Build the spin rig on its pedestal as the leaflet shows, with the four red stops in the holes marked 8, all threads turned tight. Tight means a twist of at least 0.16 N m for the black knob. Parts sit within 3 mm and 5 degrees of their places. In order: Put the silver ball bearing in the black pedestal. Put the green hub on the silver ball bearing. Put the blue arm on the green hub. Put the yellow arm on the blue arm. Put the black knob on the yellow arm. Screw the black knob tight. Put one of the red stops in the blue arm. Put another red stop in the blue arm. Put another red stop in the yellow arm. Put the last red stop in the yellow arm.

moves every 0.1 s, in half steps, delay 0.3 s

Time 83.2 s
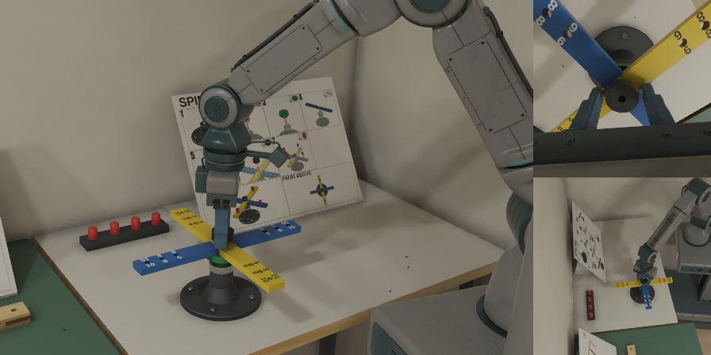C522 R489628508500600500497500400048e556518482

R500496500500446500500
R500494502500408498500
R500494502500388498500
R500498500500386500500
R500500500500386500500
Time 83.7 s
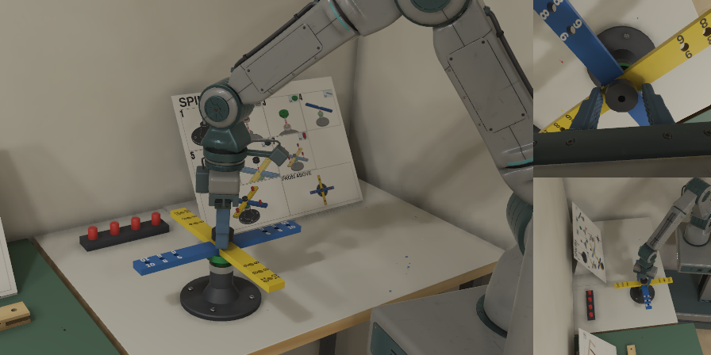C522 R489628508500600500512500401048e557517483

R500500500500386500500
R500500500500386500500
R500500500500386500500
R502500500500386500500
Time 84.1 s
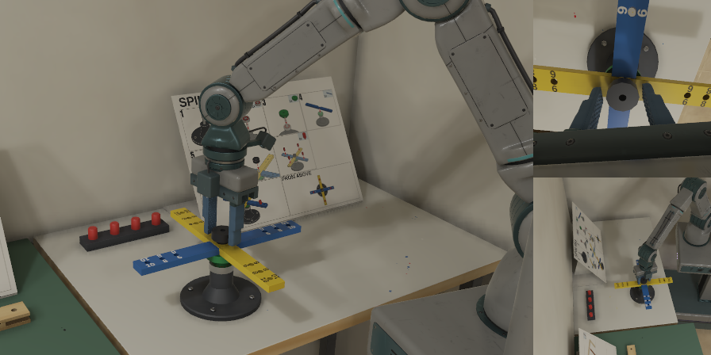C522 R489627508500600500579500438048e558517488

R500500500500384498500
R500500500500384498500
R500500502500386500500
R502500502500386500500
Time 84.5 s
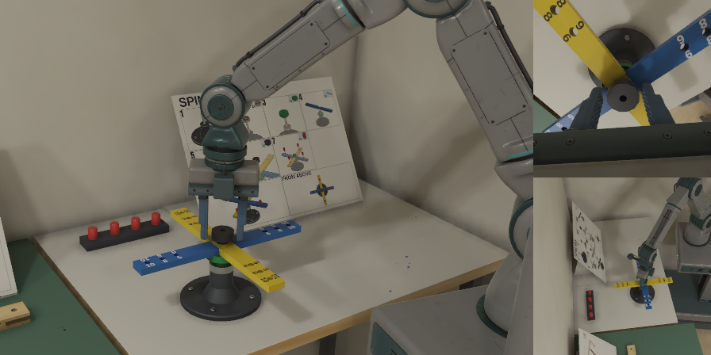C522 R488627508500600500599500513048e560517493

R502500500500386500500
R500500500500386498500e507510537
R500500500500386498500
R500500502500386500500
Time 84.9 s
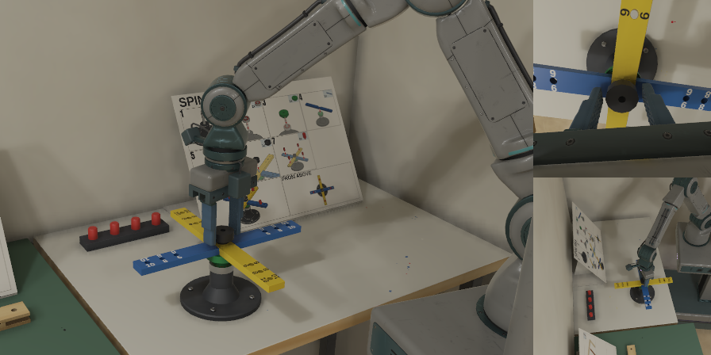C522 R489627508500600500559500581048e561518499

R500500500500386500500
R502502500500386500500
R500502500500386498500
R500500500500386498500
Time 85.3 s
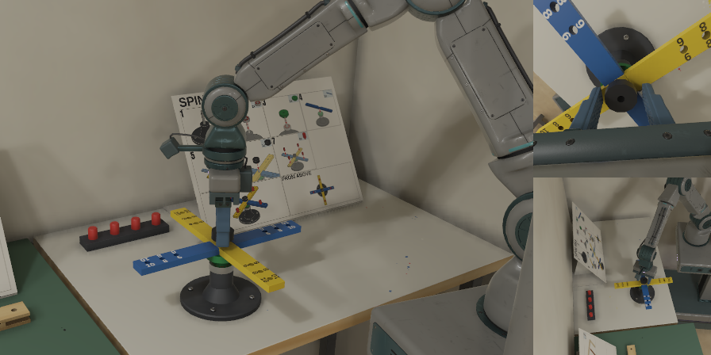C522 R488627508500600500493500600048e563520506

R500500500500384500500
R500500500500384500500
R502500500500386500500e506524546
R500500500500386498500
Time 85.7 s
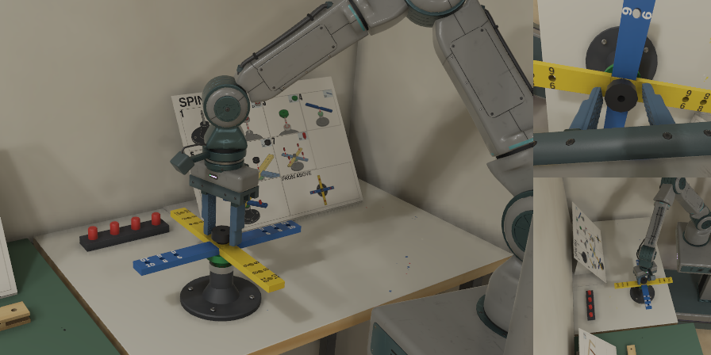C522 R488627508500600500418500557048e564523513

R500502502500386498500
R500502500500386498500
R500500498500400500500
R500500500500438500500
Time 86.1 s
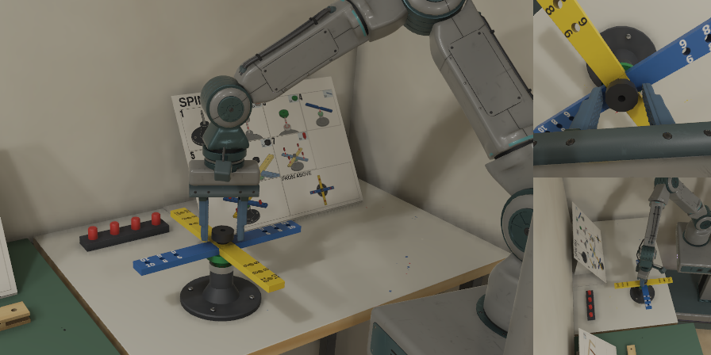C522 R489627508500600500402500480048e566527522

hold
hold
R500500498498502500460
R500498500498500500460
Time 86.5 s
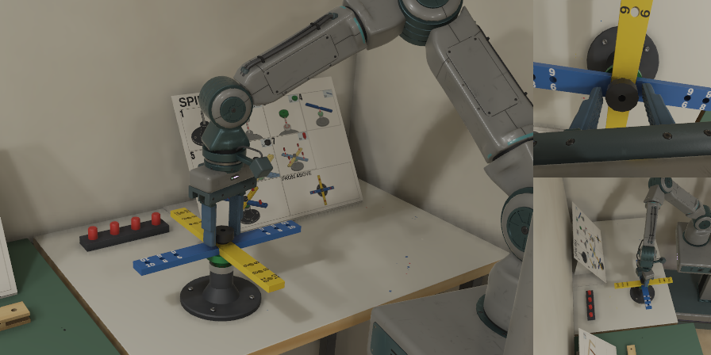C522 R488627508500600500435500424048e566531528

R500500500500500500460
R500500500500500500490
R500500500500514500490
R500500500500556500490
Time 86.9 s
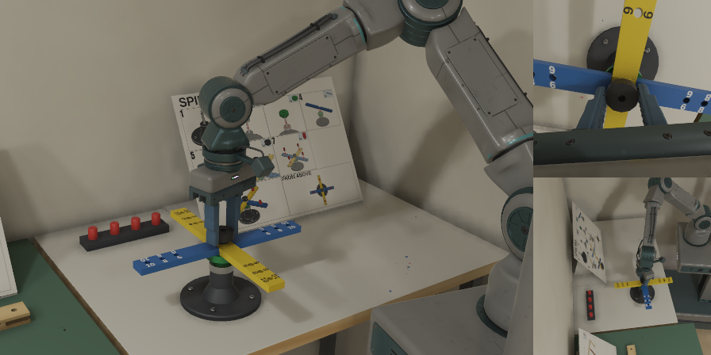C522 R488627508500600500436500423037e566532528

R500498500500596502500
R500498500500616502500
R500498500500618502500
R500498500502620502500
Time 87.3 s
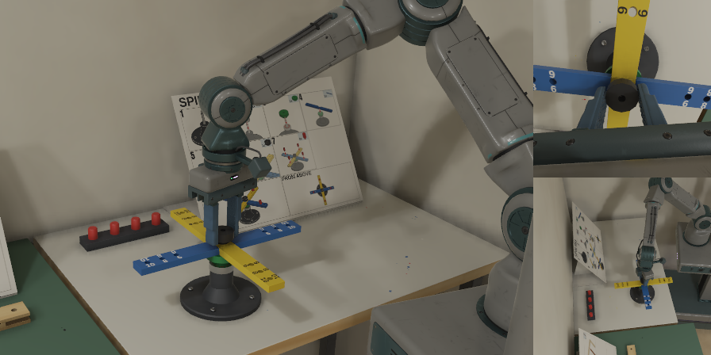C522 R488627508500600500425500434037e566531527

R500498500502620502500
R498498500502620502500
R498496500500618502500
R498496500502618502500
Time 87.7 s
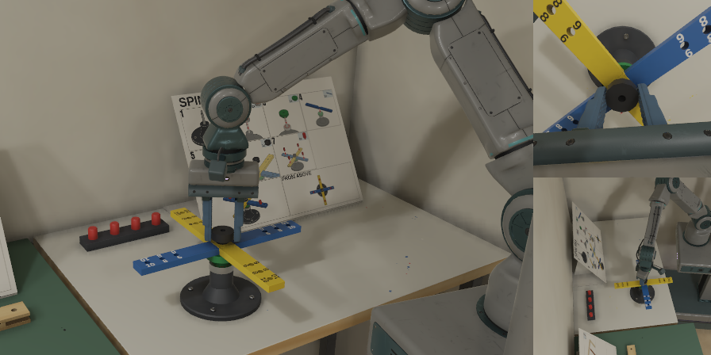C522 R489627508501600500400501509037e565525518

R498496500502618502500
R498496500502620502500
R496496501502620502500
R496496503502620502500
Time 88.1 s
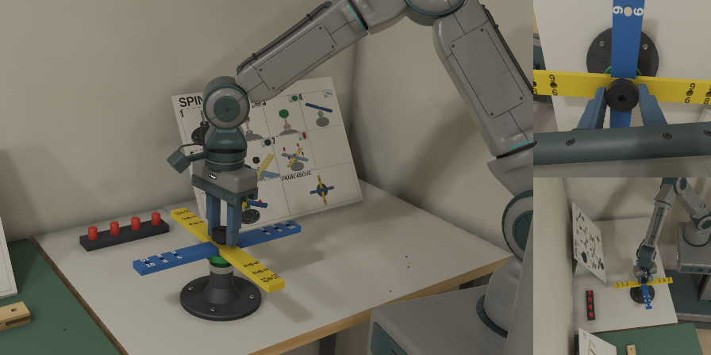C522 R489628508501600499440501580037e563521510

R496496503502618502500
R496494503502618502500
R496494503502620502500
R496494503502620502500
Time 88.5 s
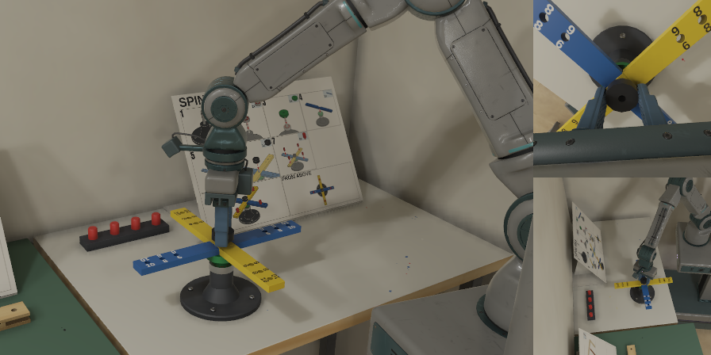C522 R489628508501600499519501598037e562519503

R496494503502618502500
R498494502502618500500e494496475
R498494502502620500500
R498494502502620500500
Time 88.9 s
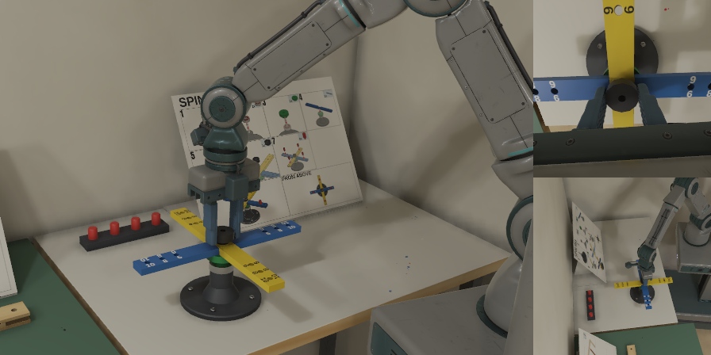C522 R489628508500600499585500552037e560518496

R498494502502612500500
R498494502502594500500
R498494502502576500500
R500492502500566500500
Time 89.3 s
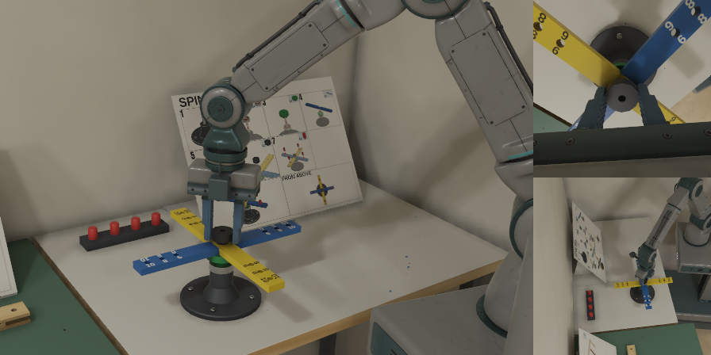C522 R489628508500600499596500472037e559517491

R500492502500556500500
R500492502500536500500
hold
R502500500500500500500
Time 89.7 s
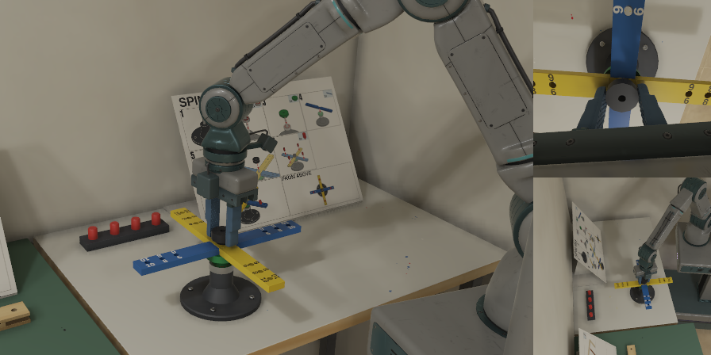C522 R489628508500600500565500424037e558517487

hold
hold
hold
hold
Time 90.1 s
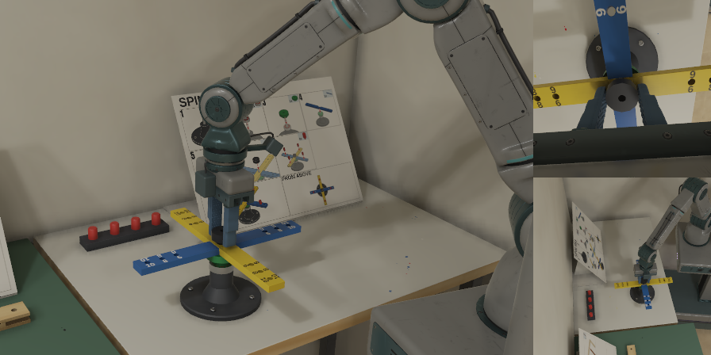C522 R488628508500600500554500416037e557517486

R502500500500512500500
R502500500500526500500
R502500500500536500500
R500500500500490500500
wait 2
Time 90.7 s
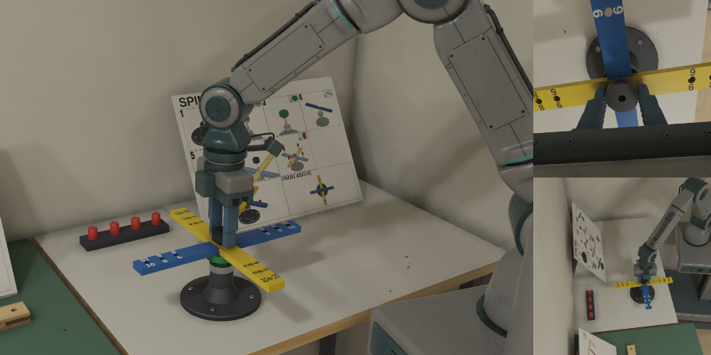C522 R489628508500600500548500413037e557517485

hold
hold
R500500500500498500517
hold
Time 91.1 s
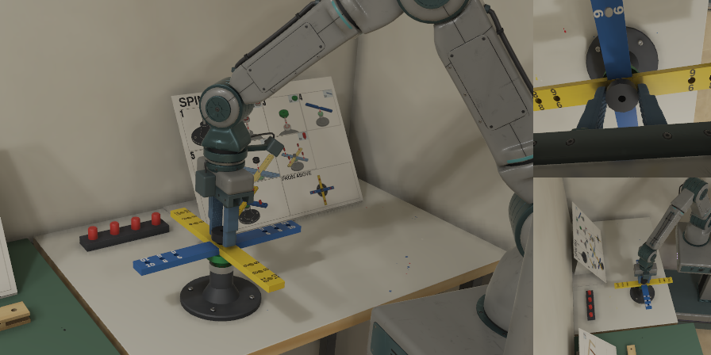C522 R489628508500600500551500414037e557517485

hold
hold
R500488500500498500500
R500468502
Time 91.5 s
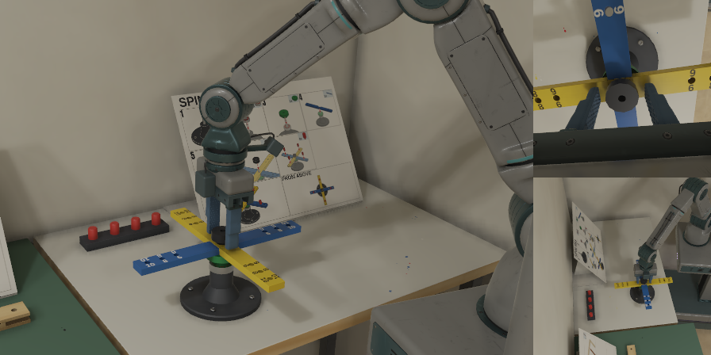C522 R489628508500600500552500415054e557517485

R490450516504494499500
R471442538510486499500
R454456559514478496500
R445478572515472494500
R444500576517470494500
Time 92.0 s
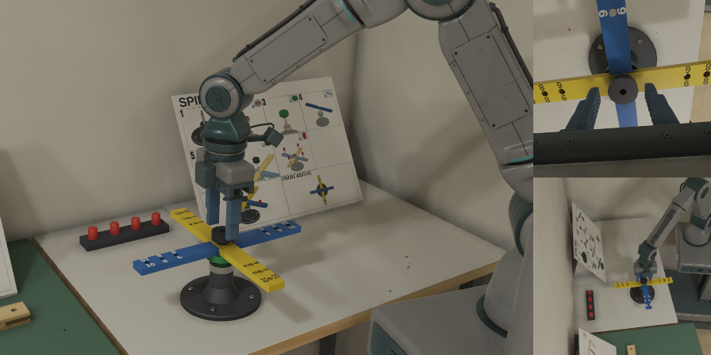C522 R488623509500600501554501416054e559516485

R442512575519470493500
R441518573521468491480
R444520574521468489500
R444520574519470489500
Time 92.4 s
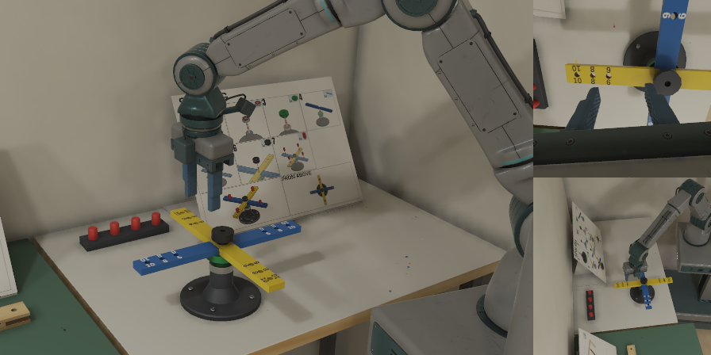C522 R478617522502599511568506427054e552521488

R446522574519470489500
R446524574519470489500
R450530574518470487500
R453536573518470485500
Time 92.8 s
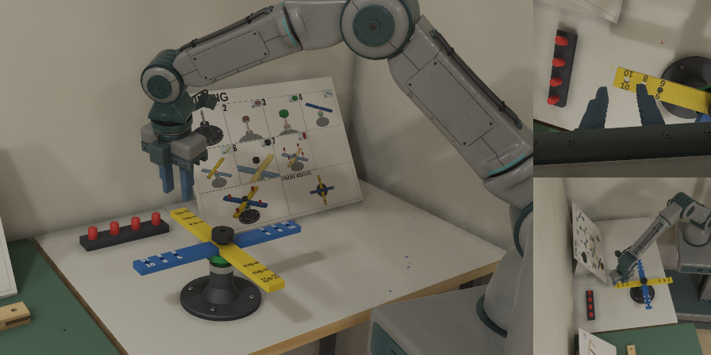C522 R466621537505597525583510445034e540533492

R459544572518470483500
R467554571518472485500
R480564571514476488500
R490564560511484490500
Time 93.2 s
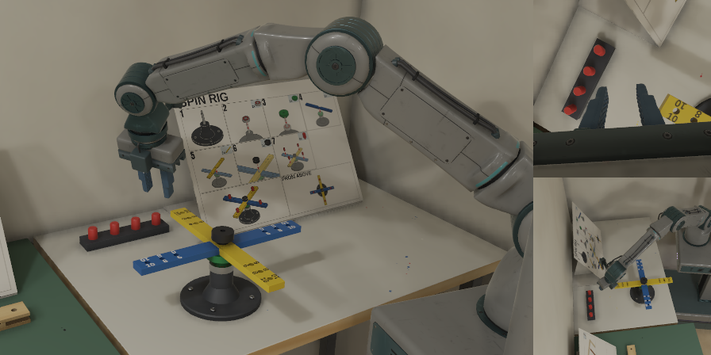C522 R456627552508592538593507464034e530548497

R496554543507490495500
R499536522
hold
hold
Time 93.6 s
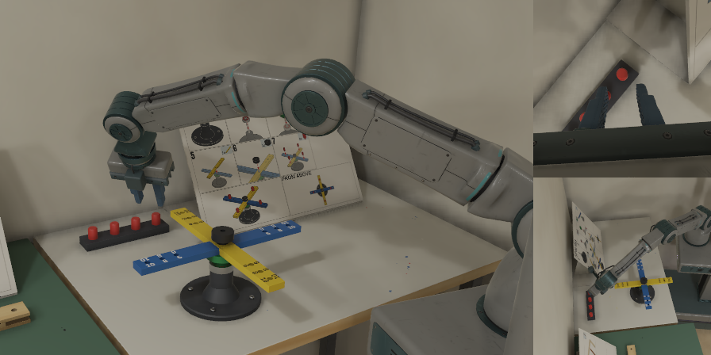C522 R451639566509587548598500480034e524564503

R500498500
hold
R502502502
R507510507500502500500
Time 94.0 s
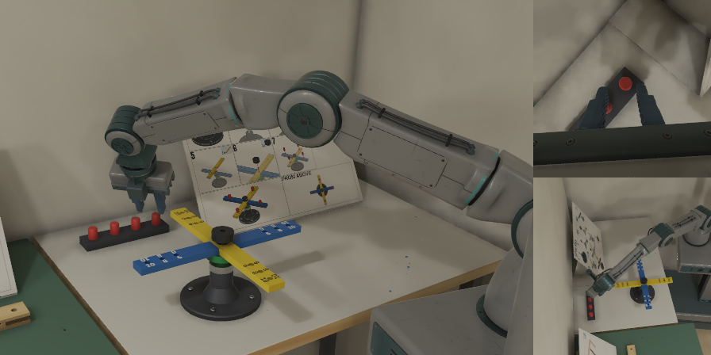C522 R451644568509587549598500482034e523568504

R510518513
R510524517
R508524517
R504522514
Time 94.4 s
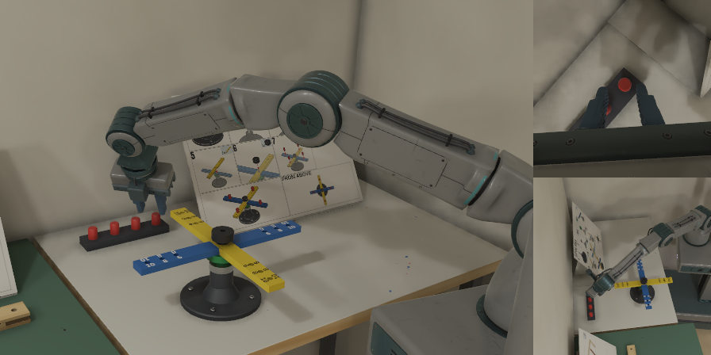C522 R452645569509586549598500482034e523568504

R502520512500502500500
hold
hold
R502500500
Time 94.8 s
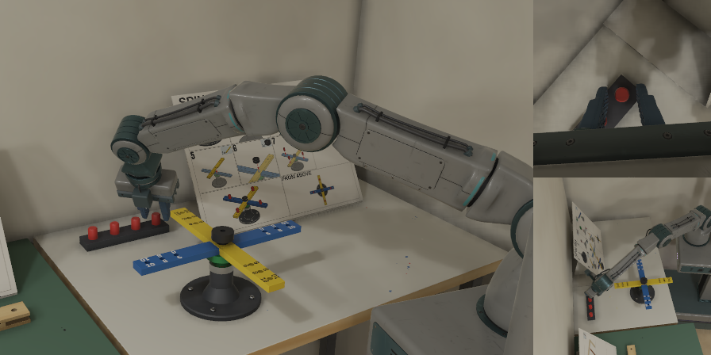C522 R453650572509587549598500481034e523570506

R502500500500500500466
hold
hold
R500500500
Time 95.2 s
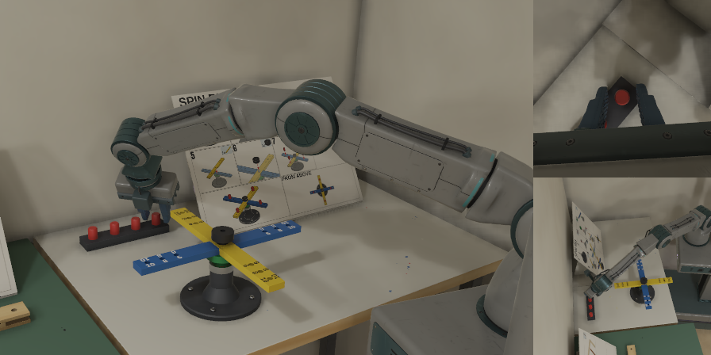C522 R453651573510587549598500481032e523572507

R500488500
R500468500498498500500
R501440492498492500500
R503418479496484499500
R505414461492474497500
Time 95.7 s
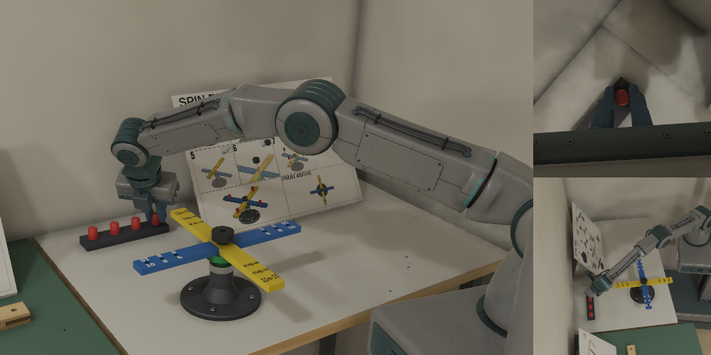C522 R453650573510587549598500480017e523572507

R507428451490470497500
R510448444492468499500
R510460438494466499500
R509468432494466499500
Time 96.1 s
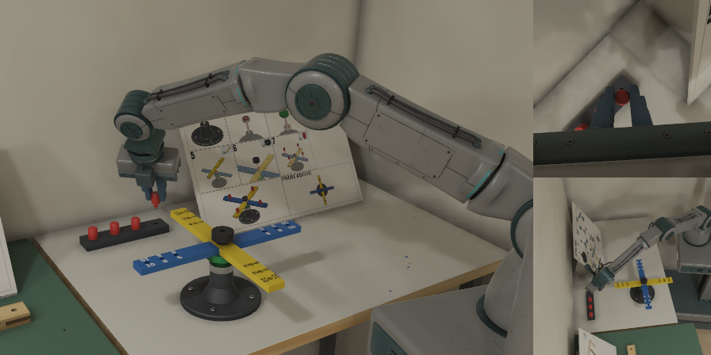C522 R453636569505588547600499491017e527559504

R509476430494466499500
R510482428494466499500e541444486
R510486428494466501500
R511488430496466501500
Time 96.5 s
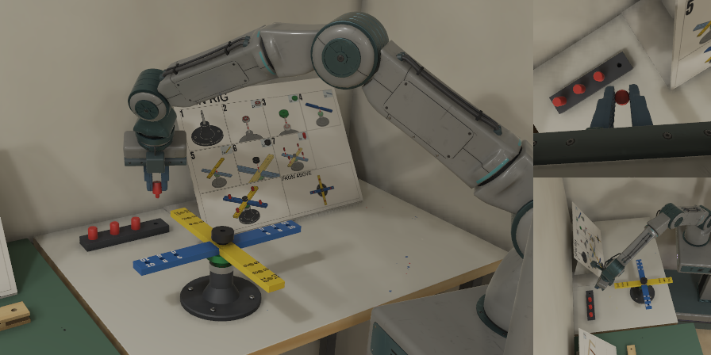C522 R455627557495590543599498515017e535543500

R510490428498466502500
R510488426498466502500
R512486426498466502500
R510488428500466502500
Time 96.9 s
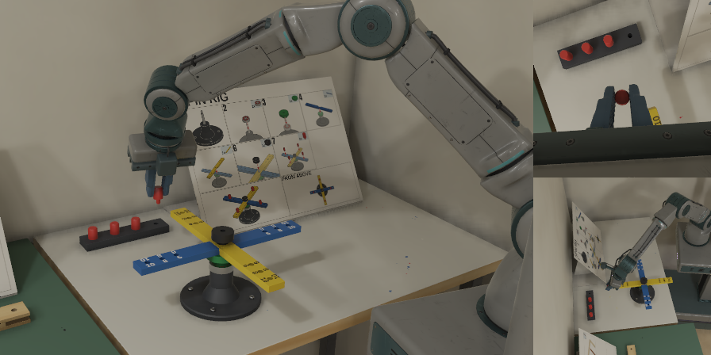C522 R457624542485591538593500538017e542532496

R510488428502464502500
R510488428503466504500
R510488428503466504500
R510488428505466505500
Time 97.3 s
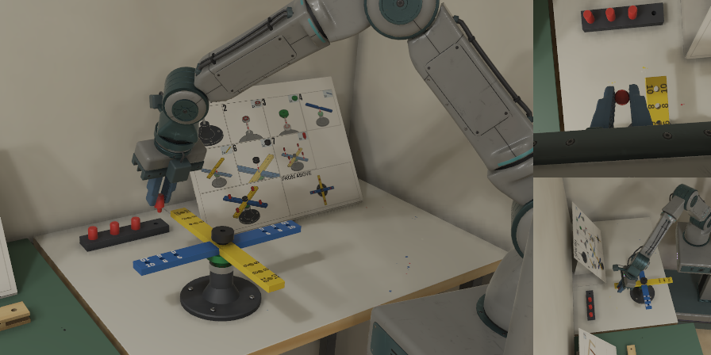C522 R459621527475591533581501559017e550524492

R510490428505466505500
R513494419505468505500
R514500409505470505500
R513512415505476503500
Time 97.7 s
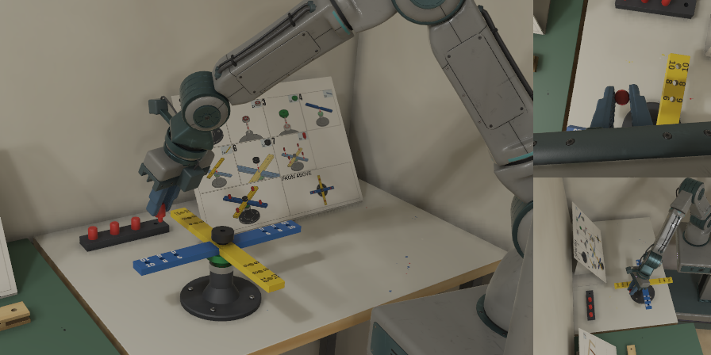C522 R461619513465589528564502577017e556518488

R509524444504486501500
R505526477502494502500
R501516494
hold
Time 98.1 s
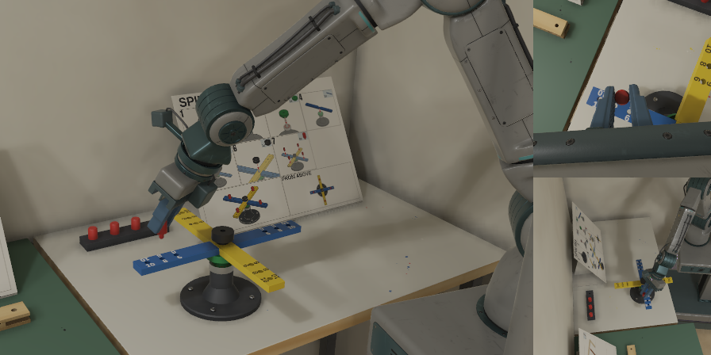C522 R464619496456587523547501589017e561515481

R500500500
hold
hold
R500504500
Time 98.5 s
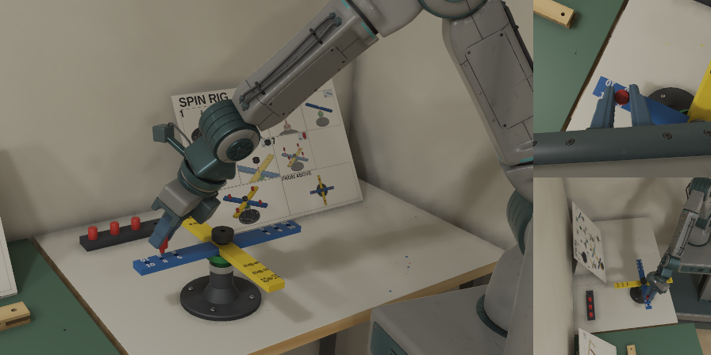C522 R464622493455586522544500590017e560515479

R500510500
R500512500
R500510500
R500508502
R500510500
